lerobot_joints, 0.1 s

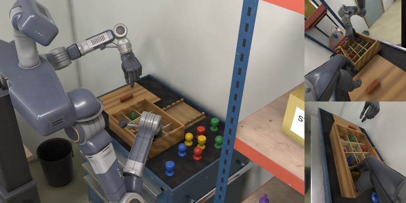R joints 77 36 -88 121 50 -78 -13, 395 -147 41, 1 1 -100, 71 71 2, 13, tips 15 28 124, 15 68 126, 7 44 64, -10 42 58, -22 41 52. L joints 33 71 -60 62 97 -98 -75, 533 153 127, 0 -3 -100, 22 97 -3, 18, tips 15 -24 124, 15 -70 125, 6 -43 74, -10 -40 66, -22 -39 59. Torso joints 686. Base. Camera -350 -1043 1090, 53 62 -58, 76 -65 0
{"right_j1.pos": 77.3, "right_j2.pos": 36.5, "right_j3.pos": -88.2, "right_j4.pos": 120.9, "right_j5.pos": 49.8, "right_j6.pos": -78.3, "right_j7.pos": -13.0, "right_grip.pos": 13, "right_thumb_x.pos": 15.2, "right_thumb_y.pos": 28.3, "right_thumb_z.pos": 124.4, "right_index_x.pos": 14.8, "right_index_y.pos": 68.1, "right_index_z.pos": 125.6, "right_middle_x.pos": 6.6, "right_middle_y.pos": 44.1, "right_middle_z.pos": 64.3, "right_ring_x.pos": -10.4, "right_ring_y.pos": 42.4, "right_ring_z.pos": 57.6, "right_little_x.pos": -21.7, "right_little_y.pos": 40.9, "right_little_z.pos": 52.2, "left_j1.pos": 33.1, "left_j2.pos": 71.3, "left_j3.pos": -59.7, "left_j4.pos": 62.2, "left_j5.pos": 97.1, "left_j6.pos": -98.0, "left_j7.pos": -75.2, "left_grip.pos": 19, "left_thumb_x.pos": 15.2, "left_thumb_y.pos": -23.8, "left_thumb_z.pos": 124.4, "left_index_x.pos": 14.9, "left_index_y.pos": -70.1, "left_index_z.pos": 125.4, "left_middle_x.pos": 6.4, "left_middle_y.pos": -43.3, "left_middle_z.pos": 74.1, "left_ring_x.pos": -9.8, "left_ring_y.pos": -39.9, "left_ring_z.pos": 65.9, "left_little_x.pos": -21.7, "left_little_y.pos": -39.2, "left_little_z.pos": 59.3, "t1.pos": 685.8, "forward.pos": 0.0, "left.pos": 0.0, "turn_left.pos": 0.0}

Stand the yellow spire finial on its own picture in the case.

{"right_j1.pos": 77.8, "right_j2.pos": 36.2, "right_j3.pos": -88.6, "right_j4.pos": 121.2, "right_j5.pos": 49.6, "right_j6.pos": -78.2, "right_j7.pos": -13.1, "right_grip.pos": 15, "right_thumb_x.pos": 15.2, "right_thumb_y.pos": 26.2, "right_thumb_z.pos": 124.4, "right_index_x.pos": 14.8, "right_index_y.pos": 70.1, "right_index_z.pos": 125.6, "right_middle_x.pos": 6.6, "right_middle_y.pos": 44.1, "right_middle_z.pos": 64.2, "right_ring_x.pos": -10.5, "right_ring_y.pos": 42.6, "right_ring_z.pos": 57.5, "right_little_x.pos": -21.3, "right_little_y.pos": 40.9, "right_little_z.pos": 52.1, "left_j1.pos": 33.2, "left_j2.pos": 71.3, "left_j3.pos": -59.7, "left_j4.pos": 62.3, "left_j5.pos": 97.1, "left_j6.pos": -98.0, "left_j7.pos": -75.1, "left_grip.pos": 19, "left_thumb_x.pos": 15.2, "left_thumb_y.pos": -24.0, "left_thumb_z.pos": 124.4, "left_index_x.pos": 14.5, "left_index_y.pos": -69.7, "left_index_z.pos": 125.9, "left_middle_x.pos": 6.3, "left_middle_y.pos": -43.3, "left_middle_z.pos": 73.7, "left_ring_x.pos": -9.8, "left_ring_y.pos": -40.0, "left_ring_z.pos": 66.0, "left_little_x.pos": -21.3, "left_little_y.pos": -39.2, "left_little_z.pos": 58.6, "t1.pos": 685.8, "forward.pos": -0.2, "left.pos": 0.2, "turn_left.pos": 0.0}
